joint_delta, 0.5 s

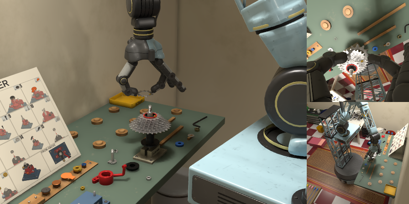R joints -16 24 -34 120 19 40 85, 590 -124 178, 1 -2 -100, -43 -90 1, 45, tips 0 -35 158, 30 112 167, 0 32 160, -30 117 164. Torso joints 510. Camera -206 791 618, 60 -72 -36, -77 -64 0

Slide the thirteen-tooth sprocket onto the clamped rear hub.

R424433478590461472585485t500503499i500500500m500496499r500500500
